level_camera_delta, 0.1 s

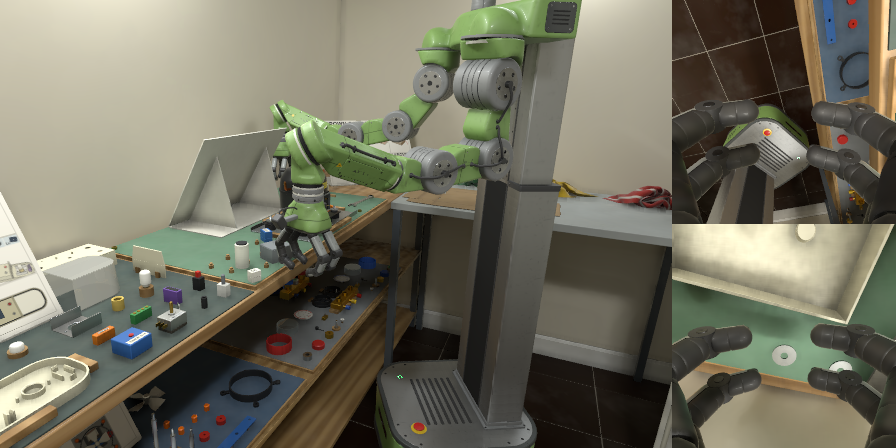R -196 363 1747, 1 100 0, -15 0 -99, 39, tips 18 -29 131, 18 26 131, -18 25 131, -18 -26 131. L -51 365 862, -1 100 2, -77 -2 64, 35, tips 18 26 131, 18 -25 131, -18 -26 131, -18 25 130. Base. Camera 1248, 1 29 96, 100 -2 0

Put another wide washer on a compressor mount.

R490508499500516501498t500503500i500500500m500500500r500500500 L500500500500500500501t500500500i500500500m500500500r500500501 B500500500
